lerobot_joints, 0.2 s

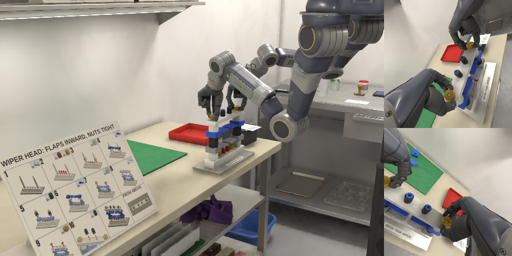R joints 45 57 -88 103 28 -77 56, 520 -143 1087, 0 0 -100, 100 -1 0, 24, tips 15 26 125, 24 65 126, 6 66 125, -10 40 66, -22 39 60. L joints -31 29 22 93 7 -87 -29, 521 34 1088, 0 0 -100, -78 63 0, 24, tips 15 -23 124, 24 -62 126, 6 -64 126, -10 -40 66, -22 -39 59. Torso joints 783. Base. Camera -317 1422 1509, 54 -80 -28, -83 -56 0
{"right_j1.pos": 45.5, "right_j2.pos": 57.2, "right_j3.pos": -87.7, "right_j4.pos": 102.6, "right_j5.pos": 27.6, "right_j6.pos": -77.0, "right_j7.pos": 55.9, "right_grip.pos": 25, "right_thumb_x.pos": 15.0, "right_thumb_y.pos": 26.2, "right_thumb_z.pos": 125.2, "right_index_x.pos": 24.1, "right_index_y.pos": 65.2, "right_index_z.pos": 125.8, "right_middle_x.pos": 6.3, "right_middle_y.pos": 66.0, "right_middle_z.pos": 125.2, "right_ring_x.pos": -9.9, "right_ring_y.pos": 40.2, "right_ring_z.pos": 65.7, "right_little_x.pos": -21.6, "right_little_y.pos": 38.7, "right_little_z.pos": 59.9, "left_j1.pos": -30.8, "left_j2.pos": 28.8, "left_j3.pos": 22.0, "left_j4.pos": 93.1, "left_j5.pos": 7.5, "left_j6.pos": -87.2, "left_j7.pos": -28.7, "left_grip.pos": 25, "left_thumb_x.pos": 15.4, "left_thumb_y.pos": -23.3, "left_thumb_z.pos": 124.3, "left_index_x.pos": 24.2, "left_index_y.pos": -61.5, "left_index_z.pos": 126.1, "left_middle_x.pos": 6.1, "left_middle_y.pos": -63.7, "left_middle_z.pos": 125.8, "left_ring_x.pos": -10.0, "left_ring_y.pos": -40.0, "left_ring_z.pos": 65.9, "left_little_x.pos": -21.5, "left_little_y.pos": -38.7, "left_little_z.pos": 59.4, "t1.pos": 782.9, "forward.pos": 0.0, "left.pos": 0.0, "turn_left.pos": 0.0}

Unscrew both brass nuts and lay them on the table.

{"right_j1.pos": 45.5, "right_j2.pos": 57.1, "right_j3.pos": -87.8, "right_j4.pos": 102.6, "right_j5.pos": 27.5, "right_j6.pos": -77.0, "right_j7.pos": 55.9, "right_grip.pos": 7, "right_thumb_x.pos": 17.0, "right_thumb_y.pos": 47.2, "right_thumb_z.pos": 118.2, "right_index_x.pos": 22.1, "right_index_y.pos": 53.2, "right_index_z.pos": 121.8, "right_middle_x.pos": 5.3, "right_middle_y.pos": 55.0, "right_middle_z.pos": 121.2, "right_ring_x.pos": -9.9, "right_ring_y.pos": 40.2, "right_ring_z.pos": 62.7, "right_little_x.pos": -20.6, "right_little_y.pos": 39.7, "right_little_z.pos": 57.9, "left_j1.pos": -30.8, "left_j2.pos": 28.7, "left_j3.pos": 22.1, "left_j4.pos": 93.2, "left_j5.pos": 7.5, "left_j6.pos": -87.3, "left_j7.pos": -28.7, "left_grip.pos": 7, "left_thumb_x.pos": 16.4, "left_thumb_y.pos": -46.3, "left_thumb_z.pos": 118.3, "left_index_x.pos": 22.2, "left_index_y.pos": -52.5, "left_index_z.pos": 122.1, "left_middle_x.pos": 6.1, "left_middle_y.pos": -55.7, "left_middle_z.pos": 121.7, "left_ring_x.pos": -10.0, "left_ring_y.pos": -40.0, "left_ring_z.pos": 63.0, "left_little_x.pos": -20.5, "left_little_y.pos": -38.7, "left_little_z.pos": 56.4, "t1.pos": 782.8, "forward.pos": 0.2, "left.pos": -0.1, "turn_left.pos": 0.0}
